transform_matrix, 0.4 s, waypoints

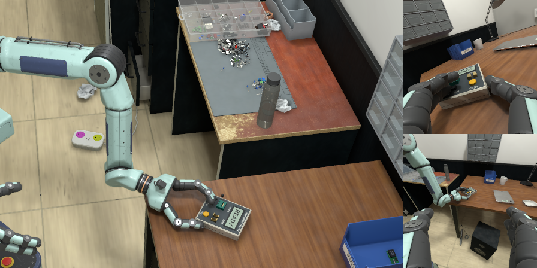R 543 -14 290, 44 79 -42, 87 -50 -2, 152, tips 0 -92 177, 15 90 178, -15 90 178. L 766 452 39, 95 29 -14, 24 -93 -29, 64, tips 0 44 177, 15 -32 177, -15 -53 178. Camera 1372 -558 1593, -37 58 -72, 79 61 8
right matrix: 0.229 0.868 0.440 0.543 0.358 -0.495 0.792 -0.014 0.905 -0.024 -0.424 0.290; gripper: 0.152; thumb: 0.000 -0.092 0.177; index: 0.015 0.090 0.178; middle: -0.015 0.090 0.178
left matrix: 0.213 0.241 0.947 0.766 -0.245 -0.925 0.290 0.452 0.946 -0.294 -0.138 0.039; gripper: 0.064; thumb: 0.000 0.044 0.177; index: 0.015 -0.032 0.177; middle: -0.015 -0.053 0.178

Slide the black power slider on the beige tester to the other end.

right matrix: 0.229 0.869 0.439 0.543 0.358 -0.495 0.792 -0.014 0.905 -0.024 -0.424 0.290
left matrix: 0.214 0.243 0.946 0.766 -0.239 -0.926 0.291 0.452 0.947 -0.288 -0.140 0.040; thumb: 0.000 0.044 0.176; index: 0.015 -0.029 0.177; middle: -0.015 -0.055 0.178
